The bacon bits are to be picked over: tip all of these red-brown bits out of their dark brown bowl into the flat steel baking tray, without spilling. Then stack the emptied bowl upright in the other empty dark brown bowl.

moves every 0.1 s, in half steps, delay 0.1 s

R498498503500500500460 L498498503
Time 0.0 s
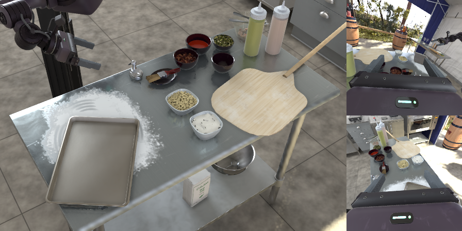C545 R441707528583550524530495405110e339696571 L512706676513507401403479486110e453747773

R499498504500500500460
R504498505500500500460
R515498514500498500500
R528500523502496501500
R543500532502494501460
R559502541503492502460
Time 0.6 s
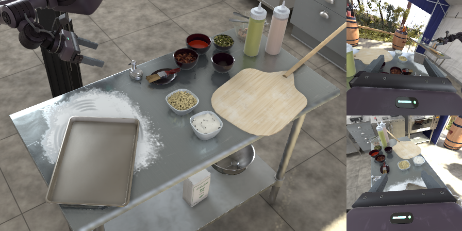C545 R445707531583550526532496405080e341697568 L512705676513507401403479486110e453747773

R572502551505492504460
R578502556506490502460 L499500502
R582504558504490501470e547512460
R583502556503490502500e555506456
R582502558505490504500
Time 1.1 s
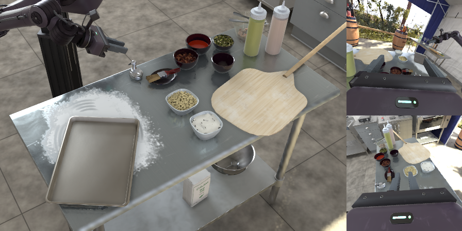C545 R467708545578551536541501409014e353699558 L512706676513507401403479486110e452747773

R580504557505490504500
R579506558504490501500
R574512558504490501500
R567524557506490502500
R558538556506490502500
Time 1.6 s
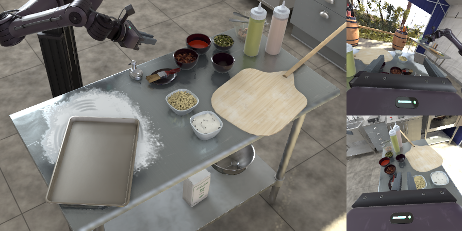C545 R490711561573551546550507414014e369697549 L512706676513507401403479486110e453747773

R548552556503490502500
R540564557503492502500
R536570556504492501500
R534574555506490502500
R534576555505490504500
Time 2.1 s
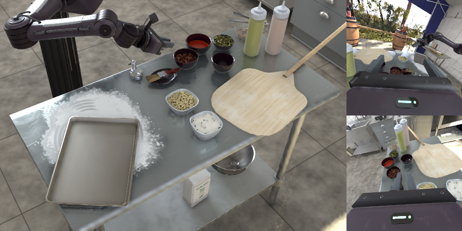C545 R503728576566550555558513419014e381697545 L512706676513507401403479486110e453747773

R534576555503492502500
R534576555504492501500
R533574557504490501500
R532572554503492502500
R530566550503492502500
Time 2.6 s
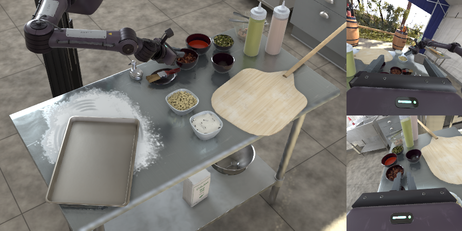C545 R514750591559549564565518426014e397700543 L512706676513507401403479486110e453747773

R523554542503494502500e558512503
R516542532502496501500
R512524521
R504514511502498501500
R501504506
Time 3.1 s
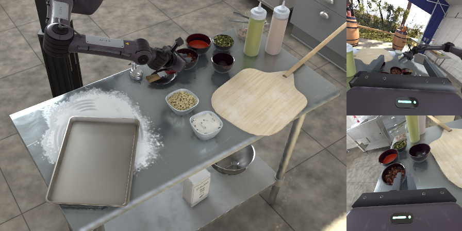C545 R520762600556549567568520429014e407703544 L512706676513507401403479486110e452747773

hold
R497498500
hold
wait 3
R496496502
hold
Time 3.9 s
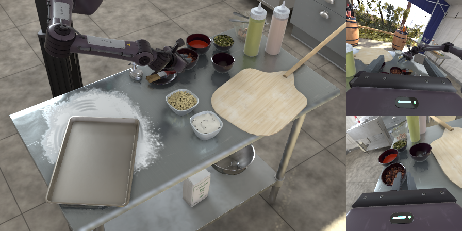C545 R519762600555549568568521430014e407703544 L512706676513507401403479486110e452747773

hold
R499500502
R502502504
R504508511
R515520521
R523532532
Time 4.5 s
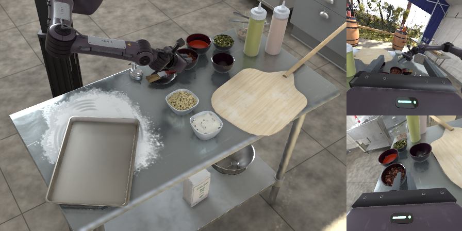C545 R521764602555548568568521430014e410704545 L512706676513507401403479486110e452747773

R525534536498500499500
R523530532
R520522527
R515516521
R510514517
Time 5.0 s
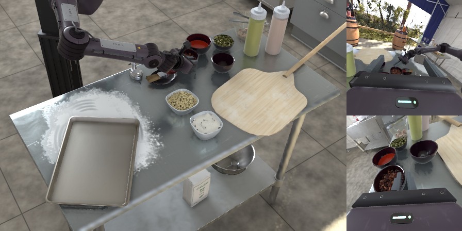C545 R528772610555549568568520430014e419708547 L513706676513507401403479486110e452747773

R508512516
R506506512
R502502507
hold
hold
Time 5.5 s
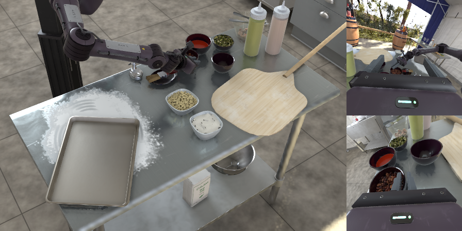C545 R530774613555549568568520430014e422709549 L512706676513507401403479486110e452747773

R498498499500500500486
hold
R499498502
hold
hold
hold
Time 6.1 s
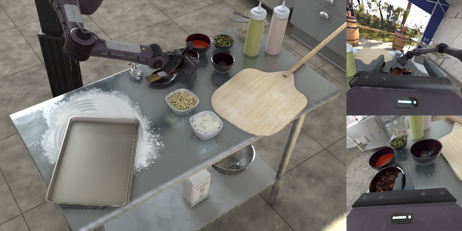C545 R530774613555549568568520430007e422709549 L512706676513507401403479486110e452747773

hold
hold
R497496500
R497492500
R499480502
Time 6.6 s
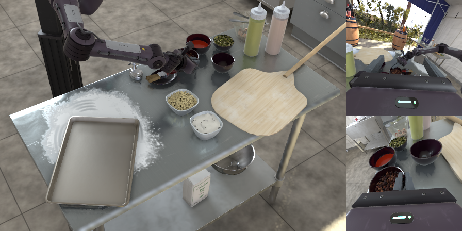C545 R530774613555549568568520430007e422709548 L512706676513507401403479486110e452747773

R499466502
R497454500503500500500
R496446502
R497436500
R497434498
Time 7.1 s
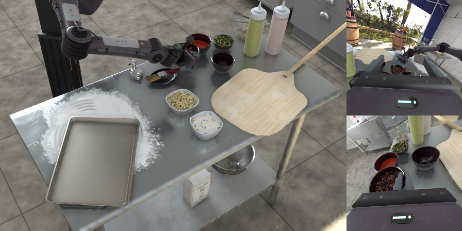C545 R530764613555548568568521430007e419705547 L512706676513507401403479486110e452747773

R494444495500502500500
R492456491500504500500
R492474491
R493488492502502501500
R497494498
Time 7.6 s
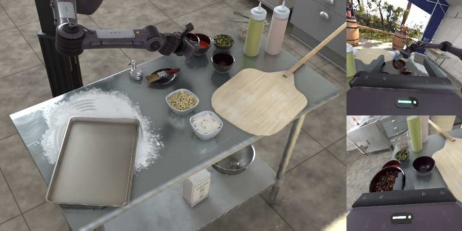C545 R528752610557549567567521428007e415703546 L512706676513507401403479486110e452747773

hold
R497498500
hold
hold
hold
R494498495500502500500
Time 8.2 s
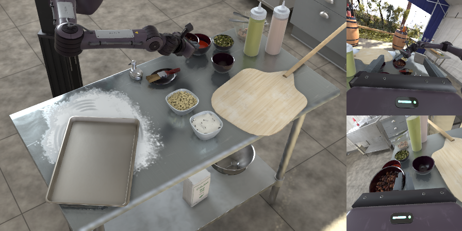C545 R528752610557548567566521428007e415703546 L512706676513507401403479486110e452747773

R489498484500504500500
R477500463501510498500
R463502443501516498500
R452504424501520498500
R447504414501524498500
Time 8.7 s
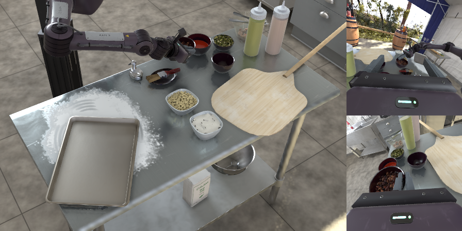C545 R521753597565548559557520421007e401701543 L512706676513507401403479486110e452747773

R445506410500524500500
R447506411500524500500
R447506411501526498500
R445506410501526498500e432486512
R441504412501524498500e431490516
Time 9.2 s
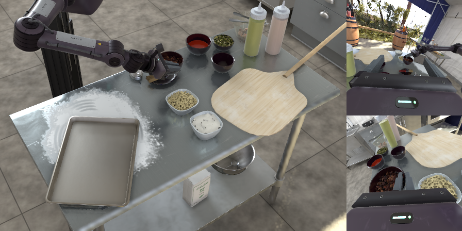C545 R506756572578547542537520409007e379696546 L512706676513507401403479486110e453747773

R439502415501524498500e437490521
R432502420500526500500
R426502428500526500500
R421502432501524498500
R418498432501524498500
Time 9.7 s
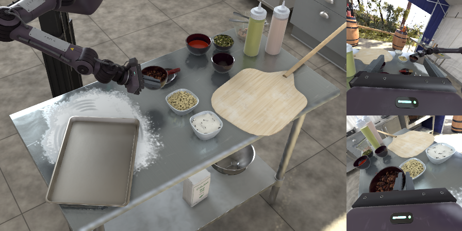C545 R487757549586546522514520403007e359692554 L512706676513507401403479486110e452747773

R418498432501526498500e443488540
R420500433500526497500e447492541
R418500432500524497500e453490540
R417500434500524500500e457490541
R420498433499522502500e467490535
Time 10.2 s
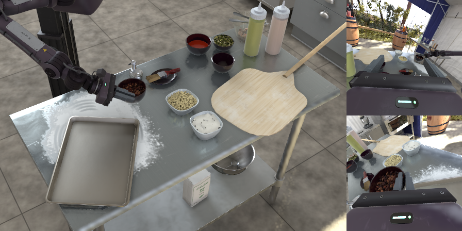C545 R464757530589545500490520402007e344688566 L512706676513507401403479486110e453747773

R424502434495520506500e473488530
R435504437489514512500
R442504437483506520500
R448506439479502525500
R454506441478500526500
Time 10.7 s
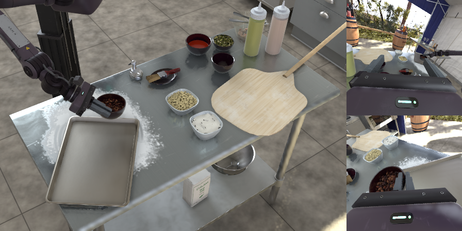C545 R446759511581556484478504402007e342681570 L512706676513507401403479486110e453747773

R460506450478500526500
R465504459477500528500
R473502470477500528500
R479502477477500528500e515482494
R483504483477500528500
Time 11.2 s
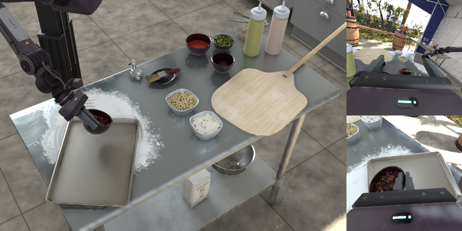C545 R438761500564571470481477404007e346674568 L512706676513507401403479486110e453747773

R483502483477500528500
R486500485477500528500
R492498491478500526500
R497496500478500526500
R501494506477500528500
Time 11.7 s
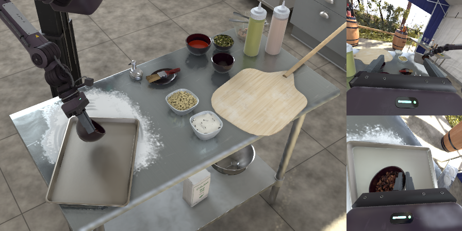C545 R435762496544577454491453412007e352668566 L512706676513507401403479486110e453747773

R504492508477500528500
R505492506477500528500
R504492505477500528500
R504492505477500528500
R503490500478500526500e530518473
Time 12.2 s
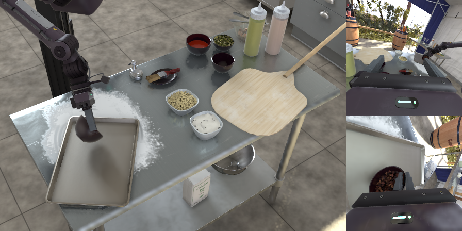C545 R437761497523574437507434425007e360667561 L512706676513507401403479486110e453747773

R503492490479500525500
R502492474481500523500
R500494460483500523500
R500496450483500523500
R502496447482500521500
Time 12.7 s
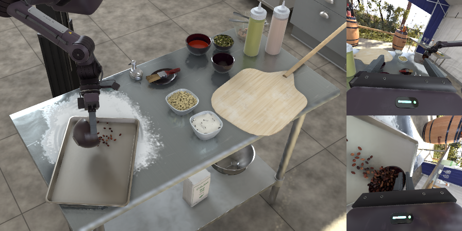C545 R438760488508565424523425438007e369673553 L512706676513507401403479486110e453747773

R502494447483500520500
R499492447483500520500
R499492447483500520500
R501492448483500520500
R502494447483500520500
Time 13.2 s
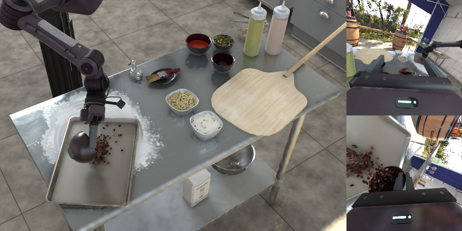C545 R439759472496552415538422450007e377681548 L512706676513507401403479486110e452747773

R502494447483500520500
R501494448483500520500
R500492453482498521500
R502492467481498523500
R504490481481500523500
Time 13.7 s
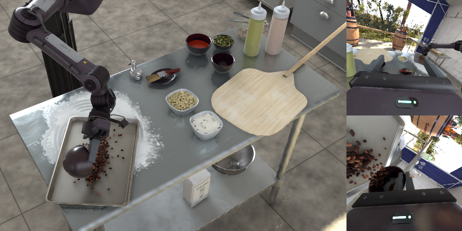C545 R439758458487536408554424463007e383690545 L512706676513507401403479486110e452747773

R505488494481500523500
R502490504483500520500
R501492506488500513500
R499494504492498507500
hold
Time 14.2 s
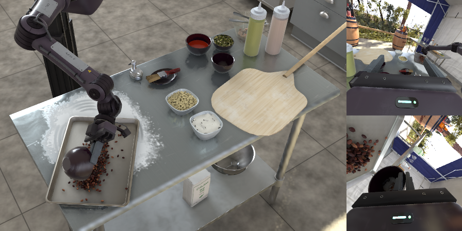C545 R440757457483521404566429473007e385695544 L512706676513507401403479486110e452747773

R498496503
hold
hold
hold
hold
